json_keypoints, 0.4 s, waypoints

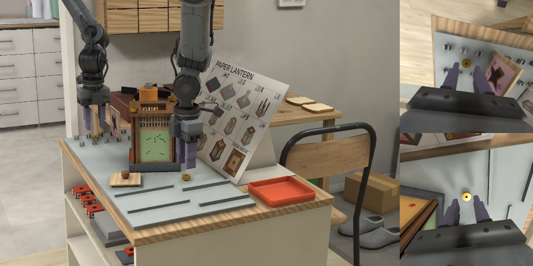R 410 -113 826, 0 0 -100, 6 -100 0, 35. L 280 306 826, 0 0 -100, 100 0 0, 35. Base. Camera -182 -1397 1362, 42 85 -31, 90 -44 2
{"right": {"points": [410.3, -112.8, 946.1, 408.8, -85.7, 826.0, 412.0, -140.1, 826.1]}, "left": {"points": [279.8, 305.3, 945.6, 307.4, 305.6, 825.6, 252.5, 305.5, 825.6]}, "base": [0.0, 0.0, 0.000]}

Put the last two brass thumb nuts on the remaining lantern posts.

{"right": {"points": [409.6, -113.1, 906.9, 408.1, -85.9, 786.9, 411.2, -140.3, 786.9]}, "left": {"points": [279.8, 305.3, 906.3, 307.4, 305.5, 786.3, 252.4, 305.5, 786.2]}, "base": [0.0, 0.1, 0.000]}
